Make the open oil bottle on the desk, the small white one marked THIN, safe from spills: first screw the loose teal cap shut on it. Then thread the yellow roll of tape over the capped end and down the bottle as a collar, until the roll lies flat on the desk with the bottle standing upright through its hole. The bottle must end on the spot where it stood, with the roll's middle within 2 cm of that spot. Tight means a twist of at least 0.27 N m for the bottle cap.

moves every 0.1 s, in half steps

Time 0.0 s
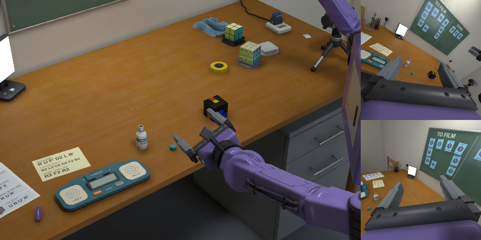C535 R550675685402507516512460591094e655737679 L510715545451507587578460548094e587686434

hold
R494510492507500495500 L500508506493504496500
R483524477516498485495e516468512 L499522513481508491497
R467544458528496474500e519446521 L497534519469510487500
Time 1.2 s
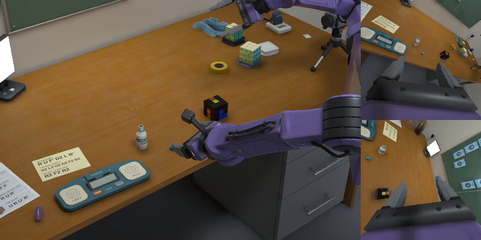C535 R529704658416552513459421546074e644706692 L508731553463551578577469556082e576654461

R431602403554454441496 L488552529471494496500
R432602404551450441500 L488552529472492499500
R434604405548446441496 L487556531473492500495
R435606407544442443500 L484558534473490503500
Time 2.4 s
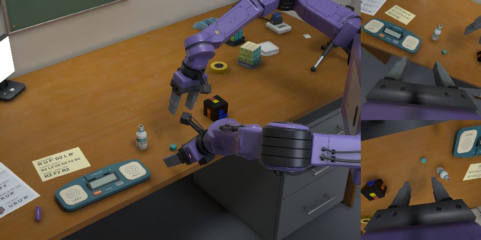C535 R502756619478598504424486437054e582680666 L499759571442565550564499577067e553677475

R468610446501434459496 L484540534508486518497
R476594455498444466500 L488536529510488516500
R482580466495454472500 L491530526509492514500
R487556475496466480500 L493524518508494509500
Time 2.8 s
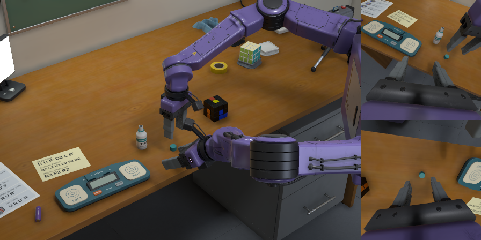C535 R498771612497600501444499417050e570689652 L497764575434558548559500580064e549688478

hold
L498506506
hold
hold
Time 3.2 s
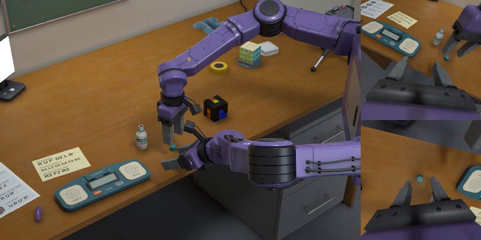C535 R497774611500600500450500414050e568692648 L496766576433556549558500581064e548691479

hold
R499504502
R499516504
R499530507500500500486
R500544506
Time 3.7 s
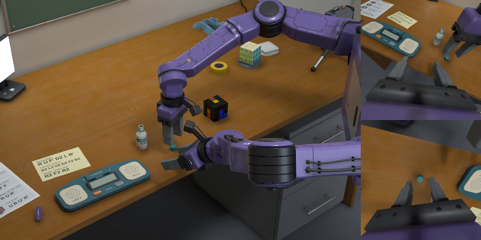C535 R497776611500600500450500414036e567693648 L496766576433556549558500581064e548691480

R500550506500500500493
R500548503
R502540501
R500526500
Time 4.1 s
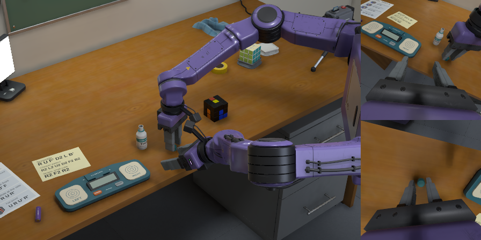C535 R497783612500600500449500414029e567697648 L496766576433556549558500581064e548691480

hold
R500506500
R500502500500500500471
hold
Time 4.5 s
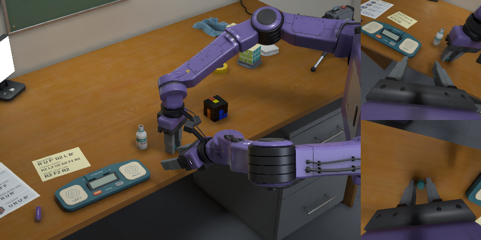C535 R497785612500600500449500414019e567698647 L496766576433556549558500581064e548691480

hold
hold
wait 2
R500472500 L497502513502500504500
R500442500 L491506529506500508500
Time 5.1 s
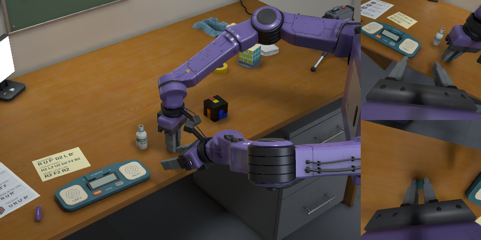C535 R497783612500600500450500414019e567698647 L496766577432555549558500581064e548691480

R497408500 L484510549509500514500
R496388502 L476514567513500519500
R482376506 L471516586517500526500
R465378510 L466518597520500528500
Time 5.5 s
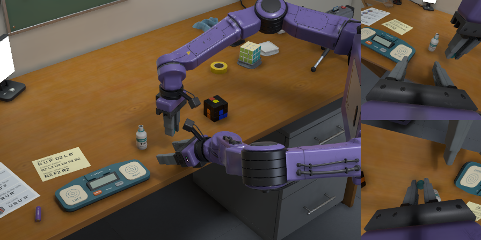C535 R496767612500600499449499414019e568690649 L492768587427545552558501581064e546698486

R443412514 L468520602522500530500
R426454518 L469518597523500528500
R429496515 L473518586520500526500
R443518511502500501500 L478514571516500522500
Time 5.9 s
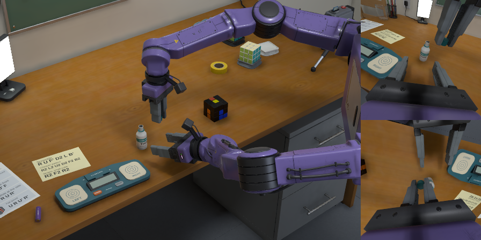C535 R486759615501600499449500414019e565689640 L487771602422528556558500581064e546712499

R465520507 L488508548
L495502527506500508500
hold
R499502502
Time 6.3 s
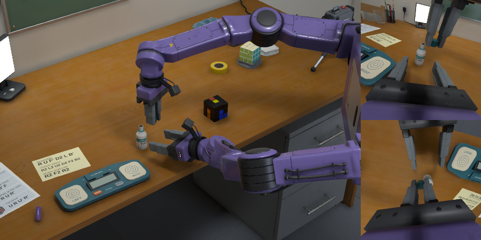C535 R483761615500600500449500414019e563693635 L486771606421523557558500581064e547717504

hold
hold
hold
L485506511
L468510522
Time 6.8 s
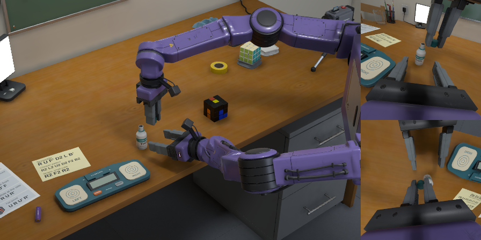C535 R483761615500600500449500414019e563693635 L485772607421522557558500581064e547717505

L450516536
L441518541500500500488
L439520543
L443518541500500500482
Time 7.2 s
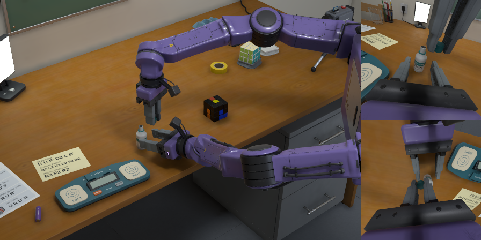C535 R482761616500600500449500414019e563693635 L476775613421522557558500581044e550721513

L451516535
L461512527
L476508516
hold
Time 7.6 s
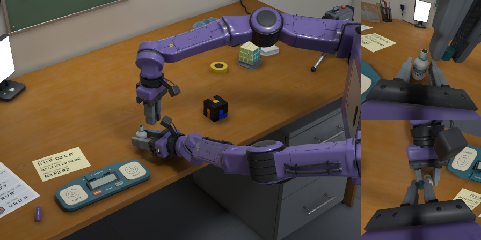C535 R482761616500600500449500414019e563693635 L470777617421523557558500581044e554726523

hold
L497498500500500500479
hold
hold
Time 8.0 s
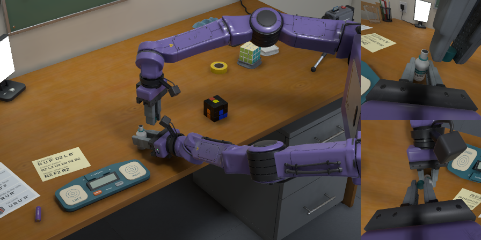C535 R482761615500600500449500414019e563693635 L470777617421523557558500581030e555726524

hold
L503498500
L511492499500500500490
L521488500
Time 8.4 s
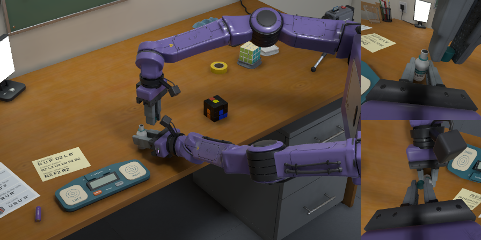C535 R482761615500600500449500414019e563693635 L471776617421523557558500581030e554726523

L538488502
L550494501
L548502502
L536510502
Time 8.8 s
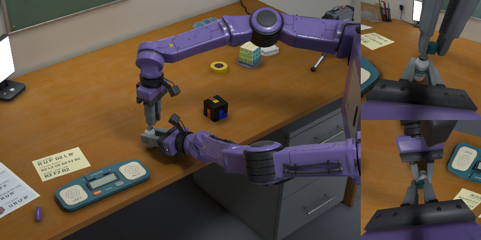C535 R482761615500600500449500414019e563693635 L477775618421523557558500581030e552723519

L523512501
hold
hold
hold
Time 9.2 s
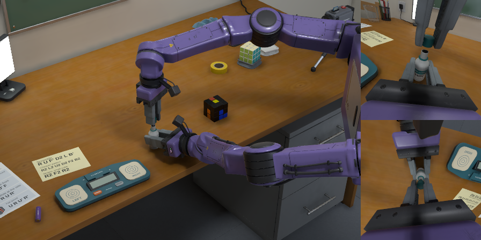C535 R482761615500600500449500414019e563693635 L479777618421523557558500581030e552724519

hold
R500508500
R500518500
R500526500
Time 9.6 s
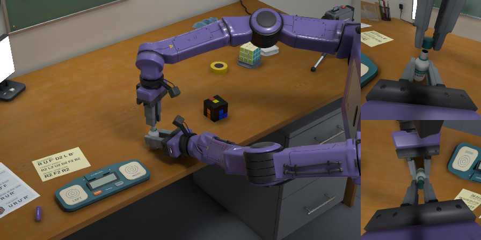C535 R482763616500600500449500414019e563694635 L479777618421523557558500581030e552724519

R500528500
R500526500
R500520500500504500500
R500512500500522500500
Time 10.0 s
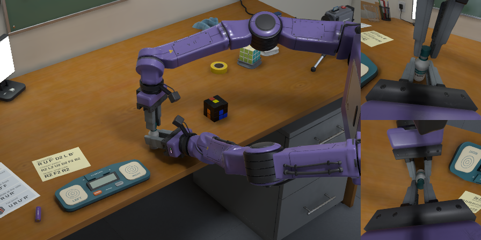C535 R482766616500600500449500414019e563696634 L479777618421523557558500581030e552724519

R500506500500548500500
R500504500500584500500
R500504500500614500500
R498504499500634500500
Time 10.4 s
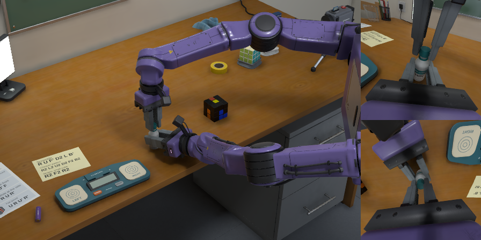C535 R482767616500600500418500443019e563697634 L479777618421523557558500581030e552724519

R498504499500644500500
R498504499500648500500
R498504499500650500500
R499504502500650500500
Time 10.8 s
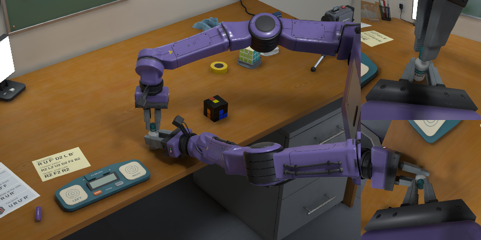C535 R482767615500600500402500517019e563697634 L479777618421523557558500581030e552724519

R499504502502650501500
R499504502502650501500
R499504502502652501500
R499504502500652500500
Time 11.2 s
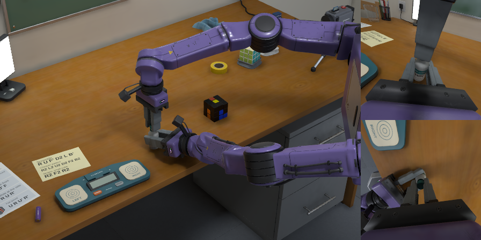C535 R482767616500600500443500582019e563697634 L479777618421523557558500581030e552724519

R499504502500652500500
R499504502500650500500
R499504502502650501500
R499504502502650501500
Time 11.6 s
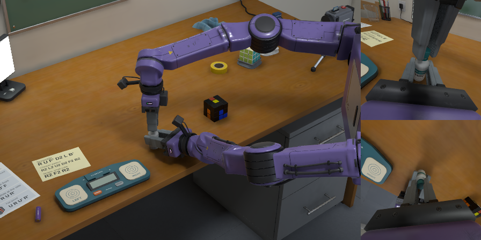C535 R482767616500600500519500598019e563698634 L479777618421523557558500581030e552724519

R500504503502650501500
R500504503500652500500
R500504503500652500500
R500504503500652500500
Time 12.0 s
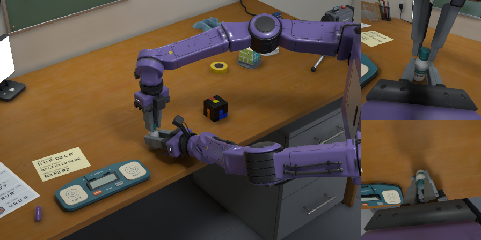C535 R482767616500600500583500555019e563698634 L479777618421523557558500581030e552724519

R500504503502648501500
R502504501502640501500
R502504501500628500500
R502504501500610500500
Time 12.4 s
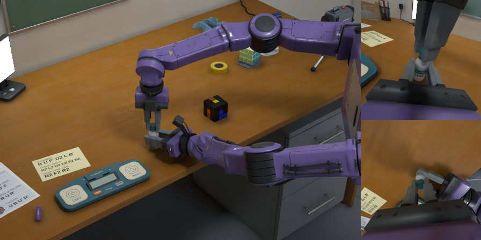C535 R482767616500600500599500486019e563698634 L479777618421523557558500581030e552724519

R502504501500592500500
R500504500500574500500
R500502500500556500500
R499502502500538500500
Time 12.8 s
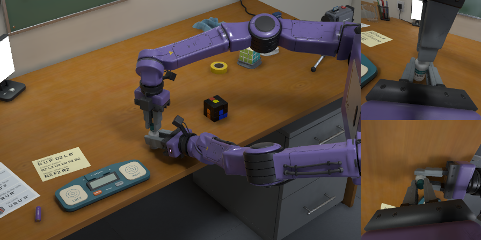C535 R482767616500600500587500451019e563698634 L479777618422523558559500580030e552724519

hold
hold
hold
hold
